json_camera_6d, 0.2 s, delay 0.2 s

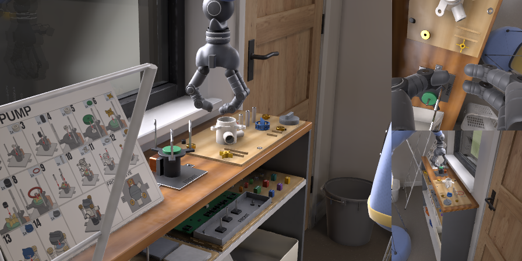R 55 -50 1490, 0 95 32, 94 11 -33, 21, tips 0 -23 159, 15 21 160, -15 21 160. Camera 1427, 0 -95 -32
{"arm": {"position": [0.055, -0.050, 1.490], "rotation": [0.346, -0.297, 0.890, 0.938, 0.111, -0.328], "gripper": 0.021, "thumb": [0.000, -0.023, 0.159], "index": [0.015, 0.021, 0.160], "middle": [-0.015, 0.021, 0.160]}}

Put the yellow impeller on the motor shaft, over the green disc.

{"arm": {"position": [0.077, -0.013, 1.520], "rotation": [0.203, -0.309, 0.929, 0.979, 0.066, -0.193], "gripper": 0.021, "thumb": [0.000, -0.023, 0.159], "index": [0.015, 0.022, 0.160], "middle": [-0.015, 0.021, 0.159]}}
